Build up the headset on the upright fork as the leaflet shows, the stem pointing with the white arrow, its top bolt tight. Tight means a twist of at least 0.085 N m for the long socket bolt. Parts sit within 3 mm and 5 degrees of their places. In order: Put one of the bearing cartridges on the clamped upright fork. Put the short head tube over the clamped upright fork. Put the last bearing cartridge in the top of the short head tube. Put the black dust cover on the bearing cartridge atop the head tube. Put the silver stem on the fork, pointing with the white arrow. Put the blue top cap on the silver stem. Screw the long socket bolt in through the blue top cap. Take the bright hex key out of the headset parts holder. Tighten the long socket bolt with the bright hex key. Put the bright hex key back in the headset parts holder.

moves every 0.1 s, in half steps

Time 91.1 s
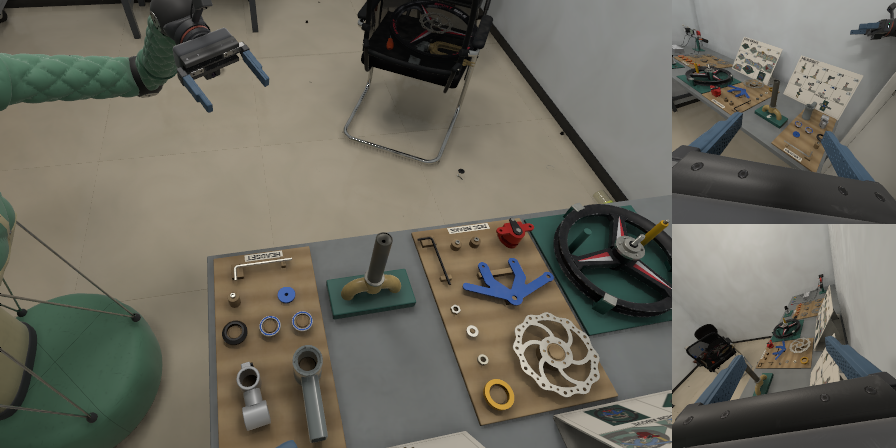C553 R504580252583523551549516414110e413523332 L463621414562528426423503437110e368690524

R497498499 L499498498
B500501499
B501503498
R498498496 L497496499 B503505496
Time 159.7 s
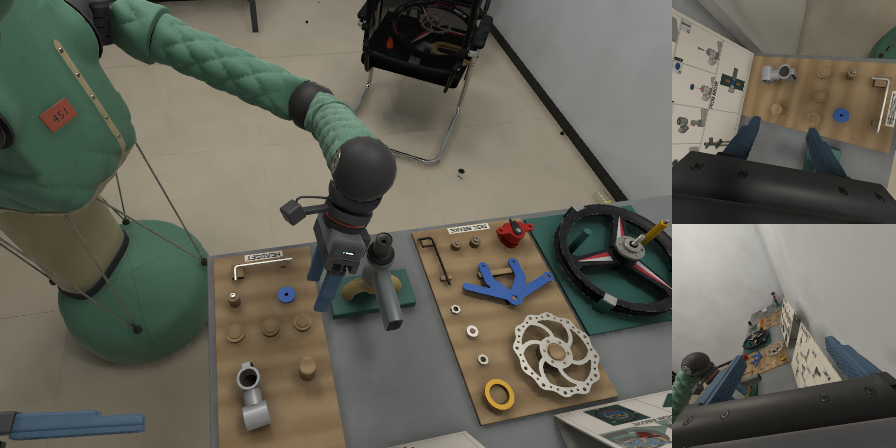C553 R472581254597523510507516401110e426523367 L500650329473586458484539591064e494661461

L448534467508562476500
L450532466509560478500
L449532465510562475500e493448445
L455532467510562475500e493442450
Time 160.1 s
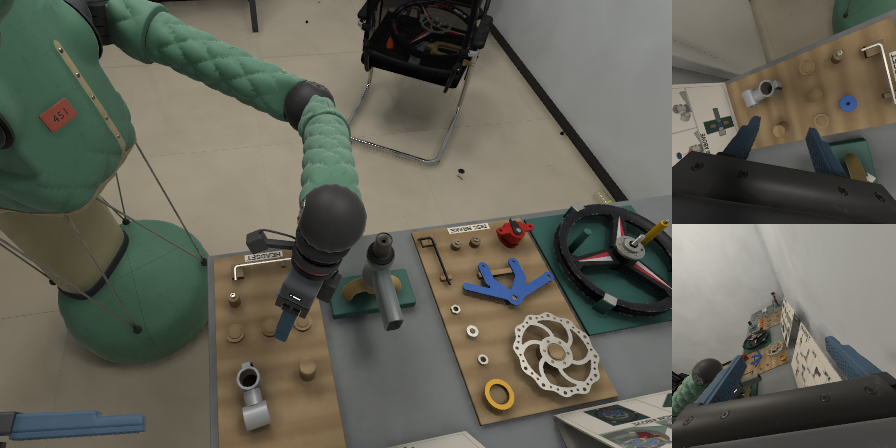C553 R472581254597523510507516401110e426523367 L488659320474594479538530588064e492653450

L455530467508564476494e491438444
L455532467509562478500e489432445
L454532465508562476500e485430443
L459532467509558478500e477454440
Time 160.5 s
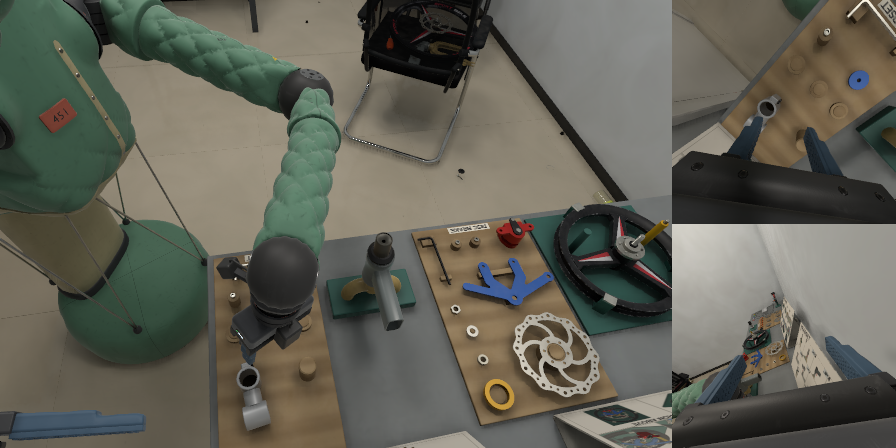C553 R472581254597523510507516401110e426523367 L479666312485599495577515562058e490639440

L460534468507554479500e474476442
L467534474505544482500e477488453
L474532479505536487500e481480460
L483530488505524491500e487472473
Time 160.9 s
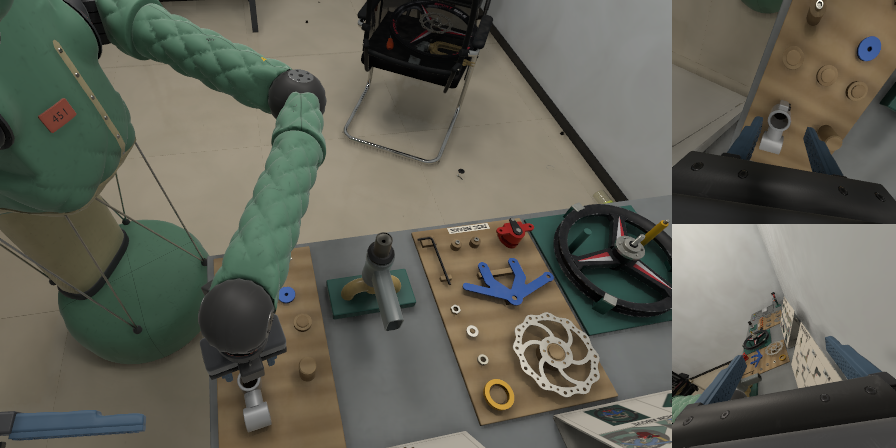C553 R472581254597523510507516401110e426523367 L473674307496600503593502536058e486633431

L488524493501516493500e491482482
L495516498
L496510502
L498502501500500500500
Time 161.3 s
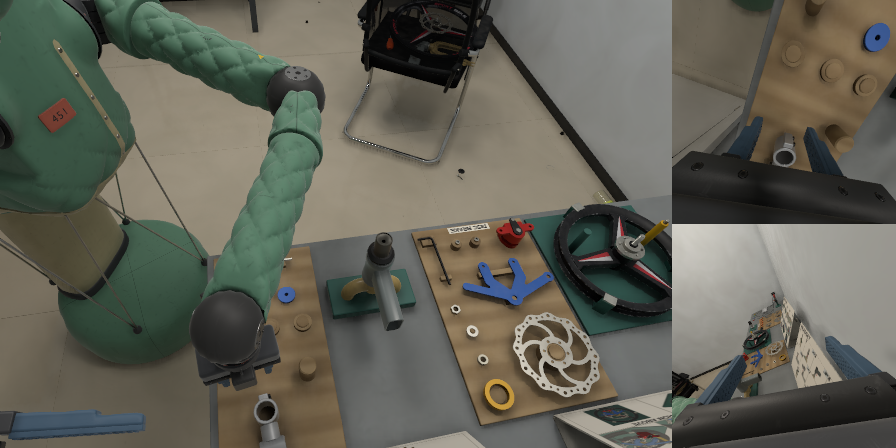C553 R472581254597523510507516401110e426523367 L472678306499600503595500531058e486630430

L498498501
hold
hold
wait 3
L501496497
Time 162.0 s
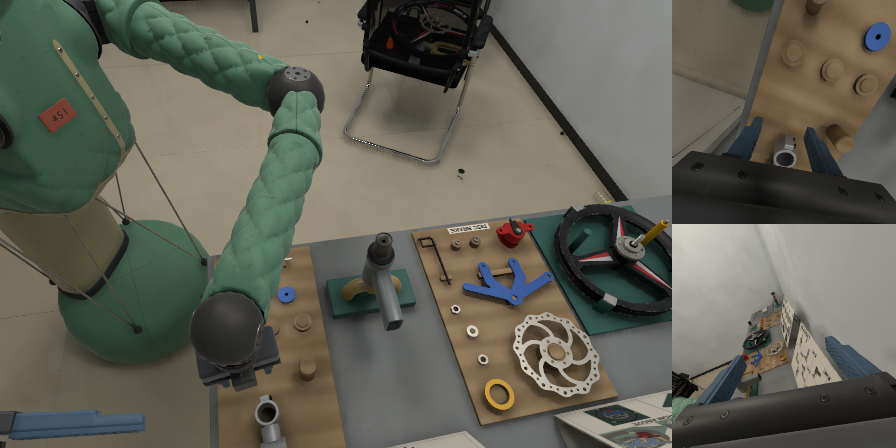C553 R472581254597523510507516401110e426523367 L472678306499600504595500531058e486631429

L506498490500502500500
L515498477
L522498467500504500500
L526500458
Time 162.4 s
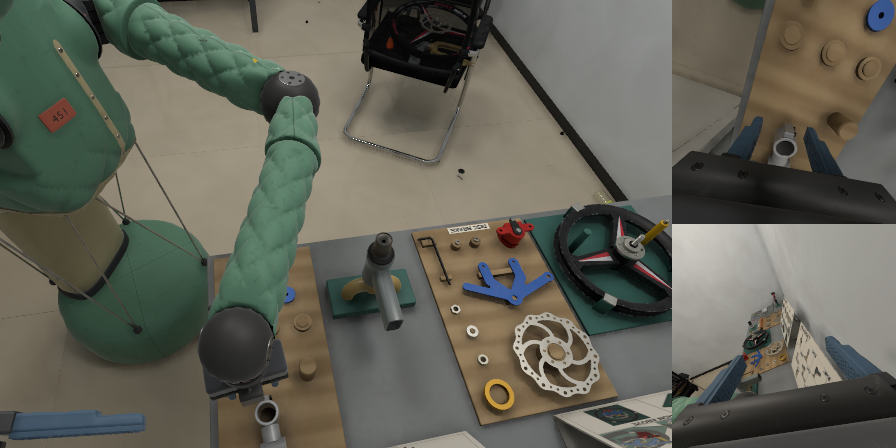C553 R472581254597523510507516401110e426523367 L475679301498600504596500530058e483630425

L528504457499504498500
L524514466499504498500
L515526477
L508536489
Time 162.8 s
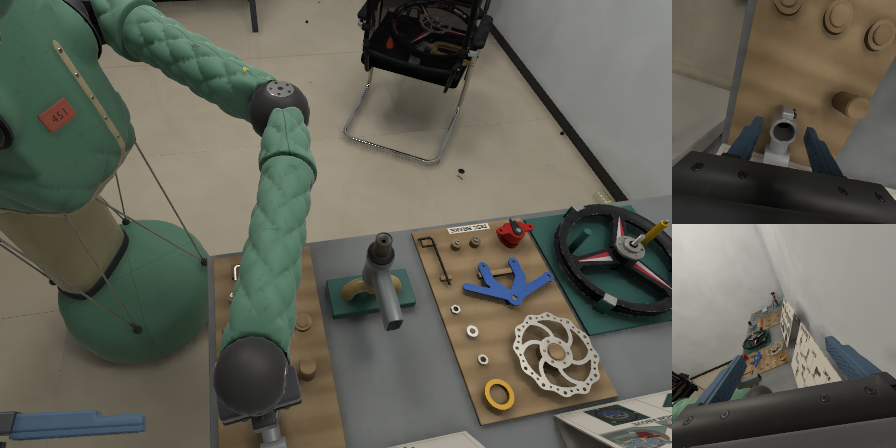C553 R472581254597523510506516401110e426523367 L480682293499600504596500527058e478631418

L503538496
L501528502
L497516504
hold
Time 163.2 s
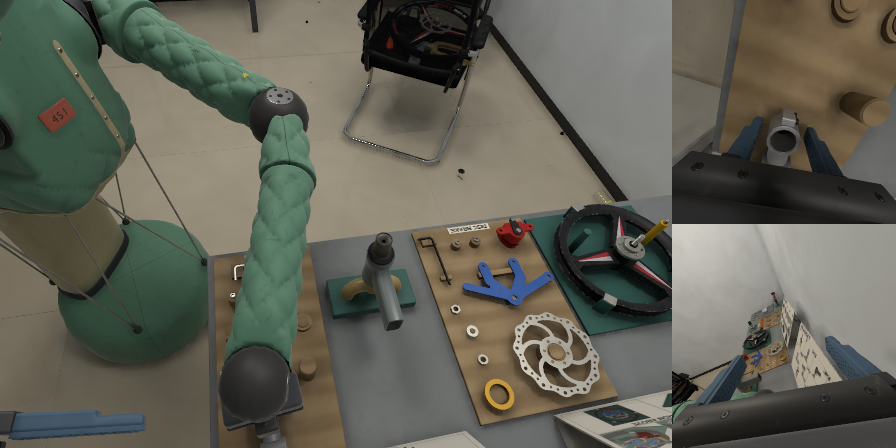C553 R472581254597523510507516401110e426523367 L481689293499600504596500527058e478634417

hold
L498496501
L498498501500500500460
L499496503500502500460
L499496503500502500460
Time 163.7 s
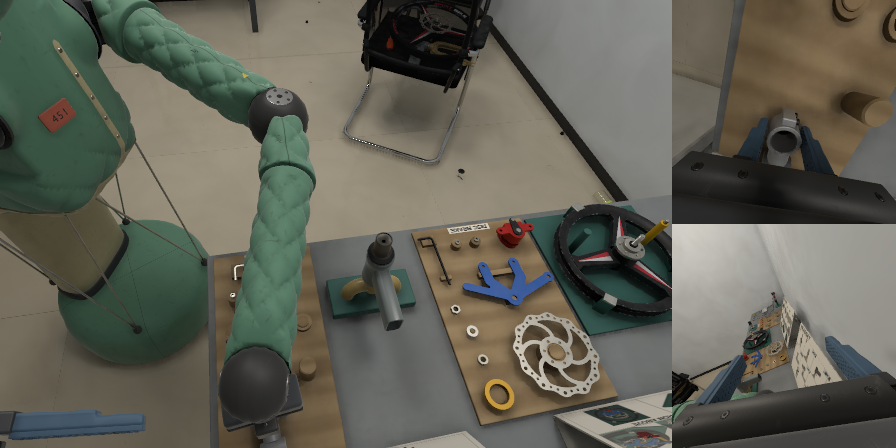C553 R472581254597523510507516401110e426523367 L481689293499600504596500527038e478634417

L499496503500500500462
hold
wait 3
L496484502
L496470502
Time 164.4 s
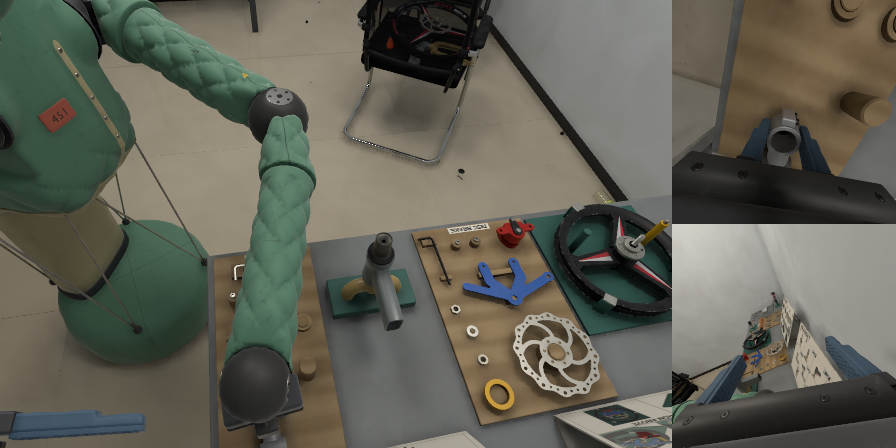C553 R472581254597523510507516401110e426523367 L481689293499600504596500527039e478634417

L498446501
L499426503
L499414503
L497420504
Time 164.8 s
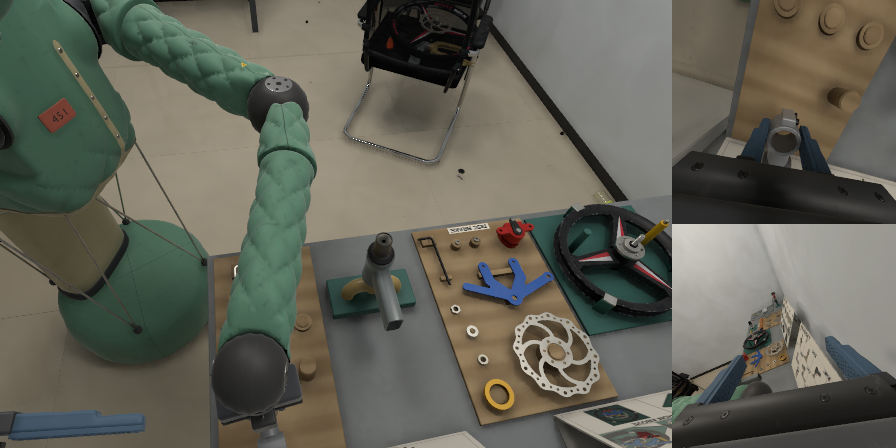C553 R472581254597523510507516401110e426523367 L481676293499600504596500527039e478626417

L499438503
L499460503
L499480503
hold
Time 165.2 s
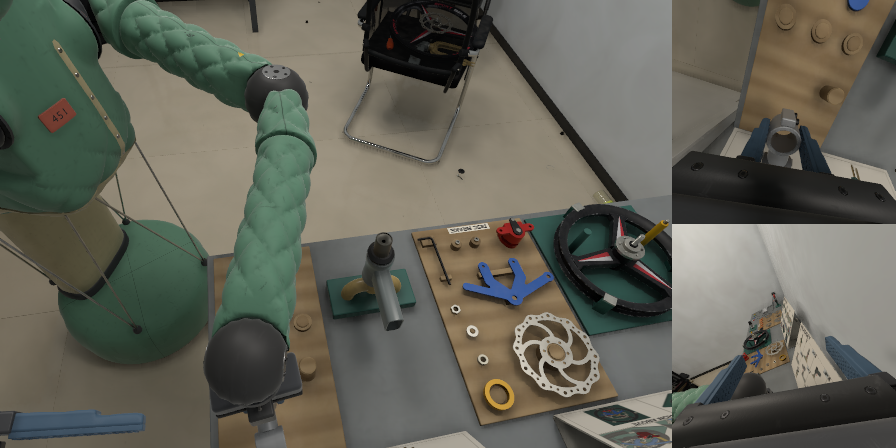C553 R472581254597523510507516401110e426523367 L481667293499600504596500527039e478621417

hold
L496496502
hold
hold
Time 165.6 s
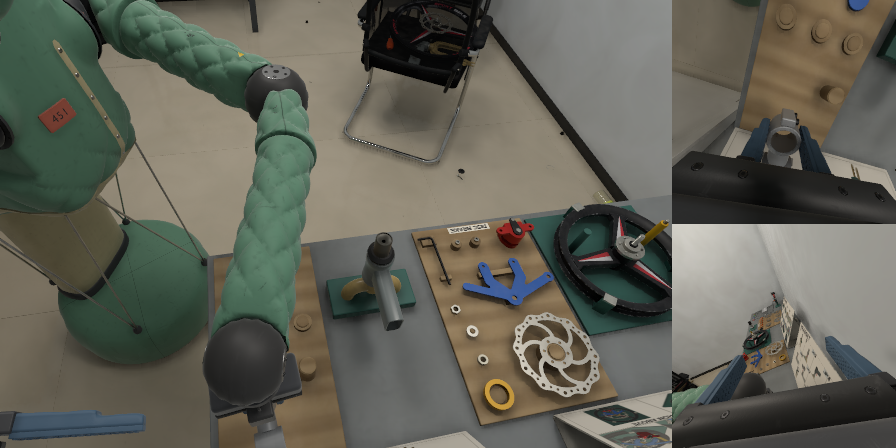C553 R472581254597523510507516401110e426523367 L481667293499600504596500527039e478621417

L499490503497496499500e494514487
L499484503499490498500
L497472504500480500500
L496460502500472500500
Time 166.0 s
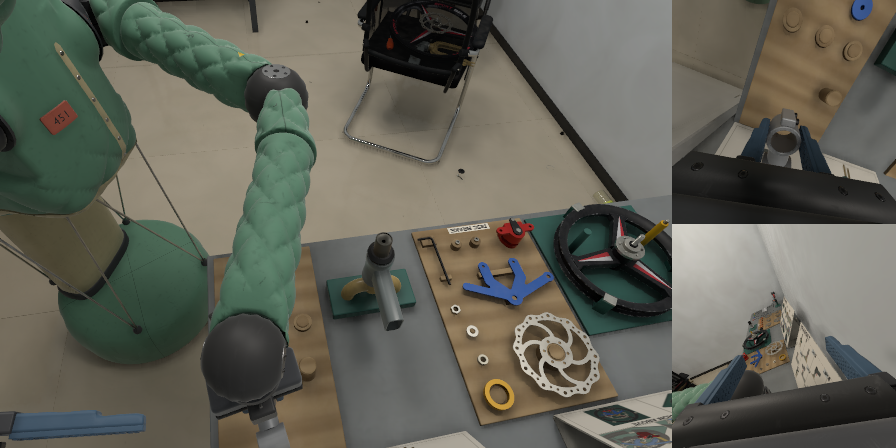C553 R472581254597523510507516401110e425524368 L481663293499600504593500537039e477621417

L497450504500460500500
L501442506499450498500e492462488
L505436511499442498500e495442498
L511440519500440500500
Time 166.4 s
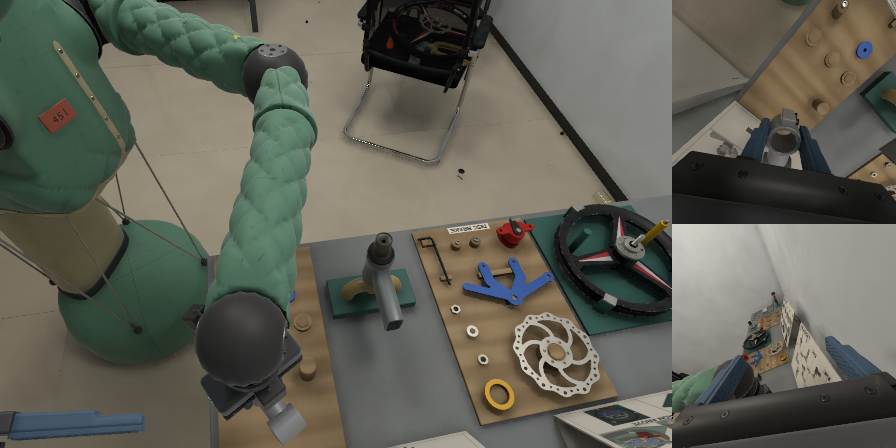C553 R472580254597523510507516401110e426523367 L482652294498600503573499569039e477612418

L519448529500438500500
L527456538499436498500
L534464546499436498500
L539472552500438500500
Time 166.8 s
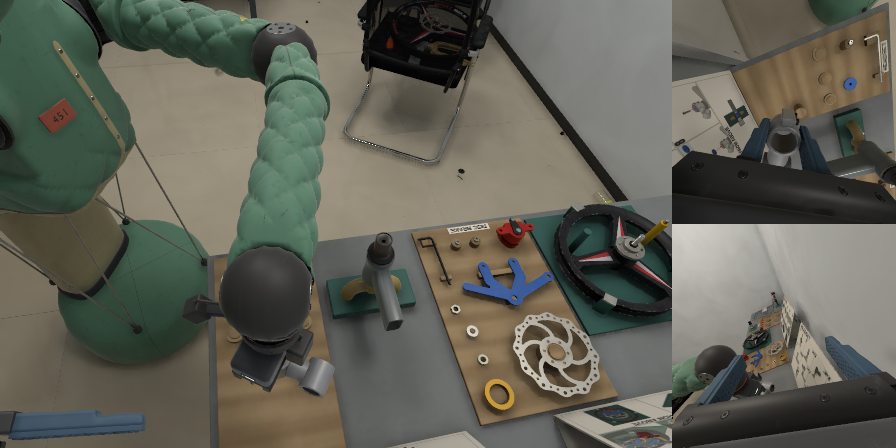C553 R472581254597523510507516401110e426523367 L487645300498600502539499592039e481606425

L541476556500436500500
L544476559500436500500
L544476559501436497500
L543476557501436497500
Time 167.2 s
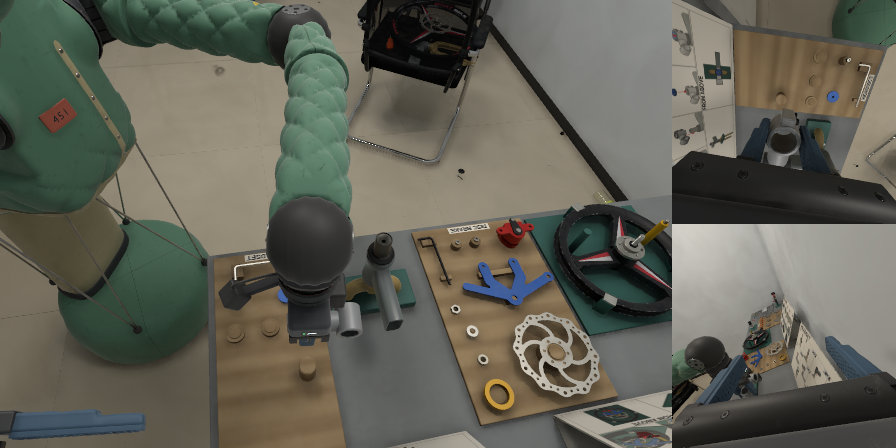C553 R472581254597523510507516401110e425523367 L497640313498600501488498599039e487604436

L542478558500436500500
L545478560500436500500
L544478559500436500500
L542478558501438497500
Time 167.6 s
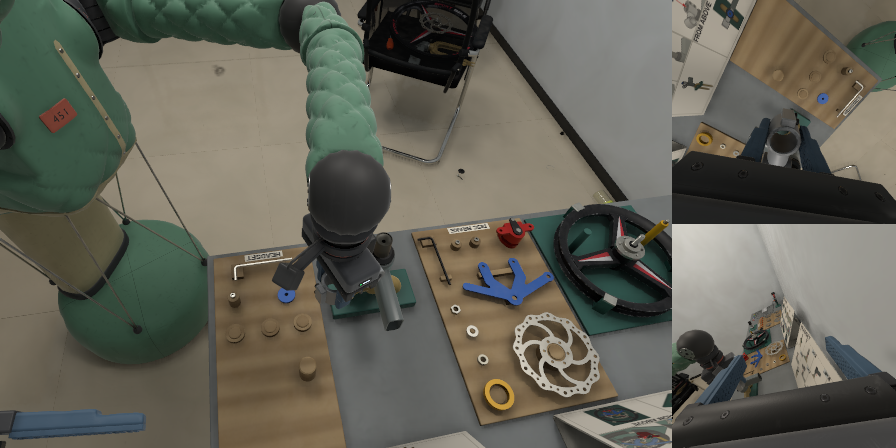C553 R472581254597523510507516401110e425523367 L506636324497600500449499586039e492601448

L542476559501436497500
L544476559502436499500
L544476559500436500500
L542478558499436498500
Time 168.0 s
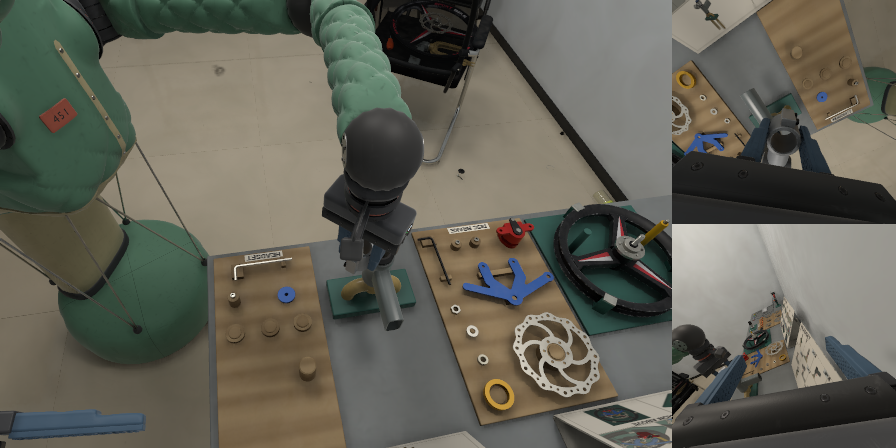C553 R472581254597523510507516401110e425523367 L517632337498600500412499548039e495599459

L542480558501436497500
L540486554502438499500
L534494546500442500500
L528504540499446498500
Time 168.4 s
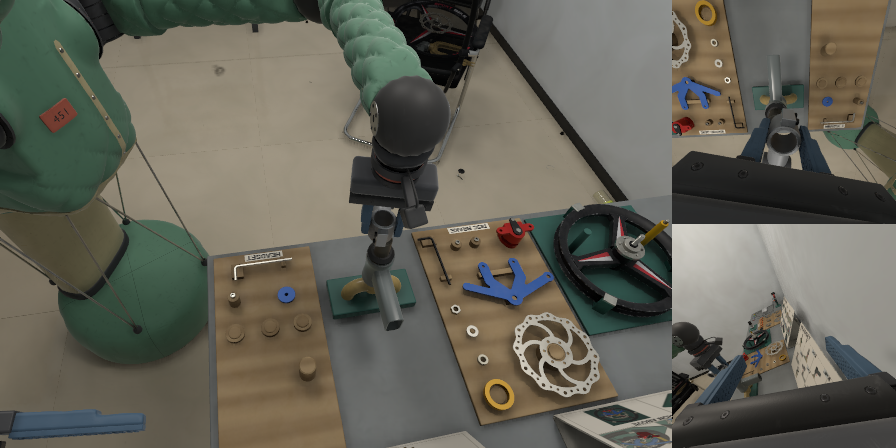C553 R472581254597523510507516401110e425523367 L524630347499600499400499510039e497597469

L519514529501458497500
L512520521502466499500
L505522511500478500500
L501520506500488500500
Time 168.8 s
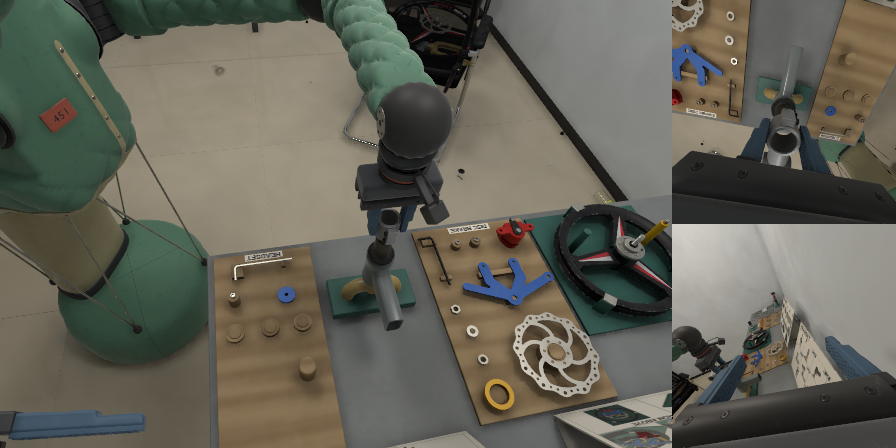C553 R472581254597523510507516401110e426523367 L528635351500600500401500483039e498598473

L499512503500494500500
L499506503
hold
hold
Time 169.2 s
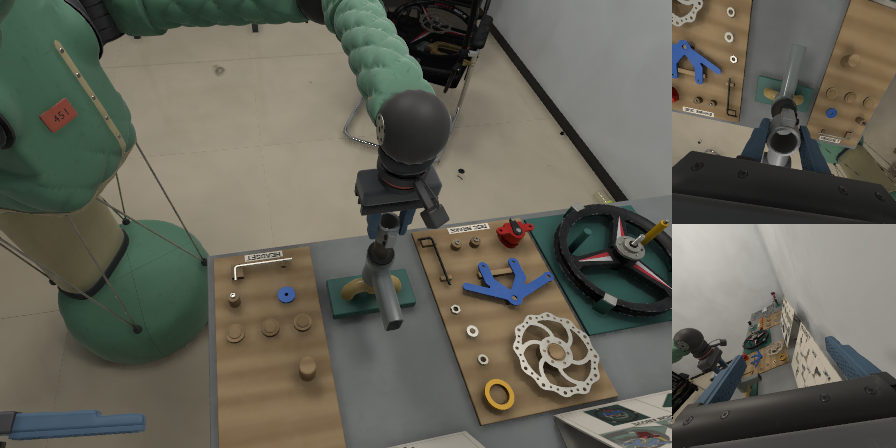C553 R472581254597523510507516401110e425523367 L528637351500600500402500481039e499599473

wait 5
L496498502
hold
L499500503
L499504503
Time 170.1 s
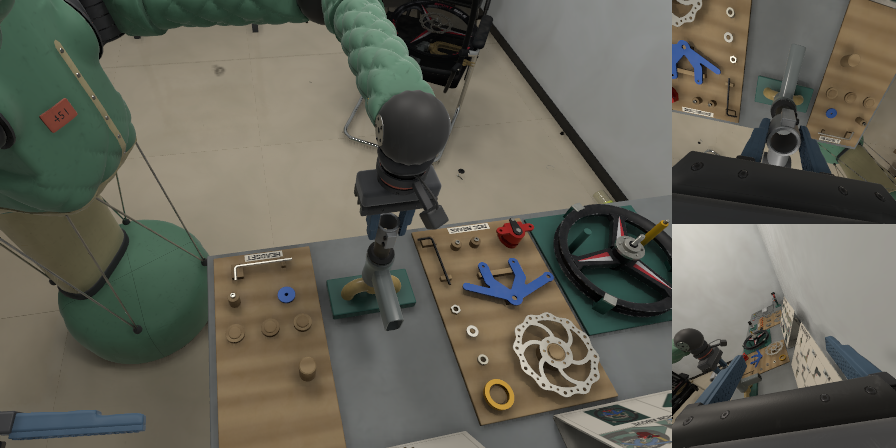C553 R472581254597523510507516401110e425523367 L527638351500600500402500481039e499600473

L499506503
L499506503
L499506503
L497504504
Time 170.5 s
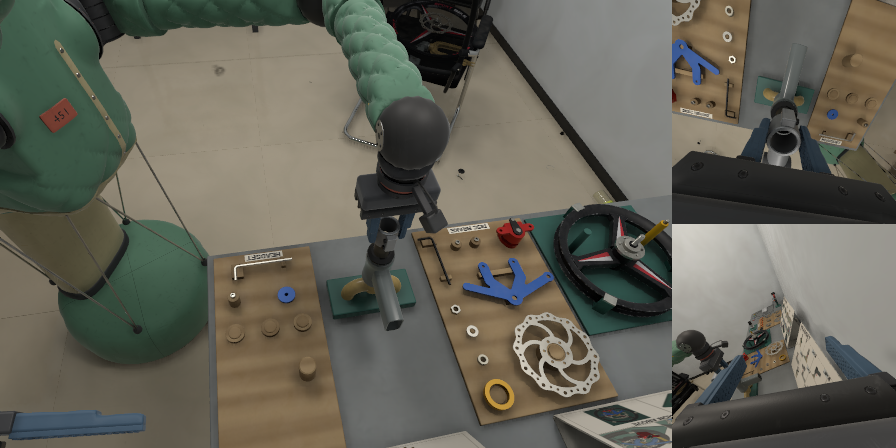C553 R472581254597523510507516401110e425523367 L528640351500600500402500481039e499601473

L497500504
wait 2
L498500501
L498504501
L497514504
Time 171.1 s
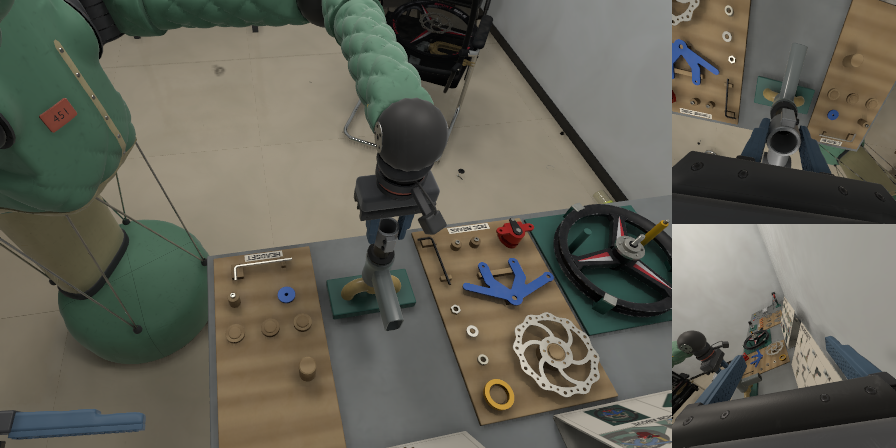C553 R472580254597523510507516402110e426523367 L528640351501600499402500481039e499601473

L497524504
L499536503
L498538501
L498518501
